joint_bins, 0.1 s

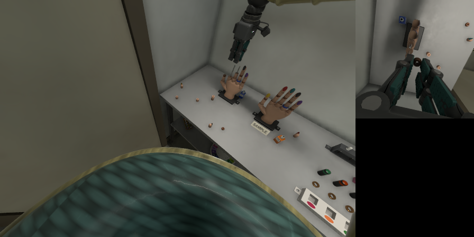R joints 125 19 59 89 -55 -75 -9, 775 15 1020, 0 0 -100, -91 42 1, 16. Torso joints 531. Camera 115 28 1367, 51 23 -83, 41 -91 0

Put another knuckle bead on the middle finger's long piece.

127 129 127 128 127 129 126 0 128
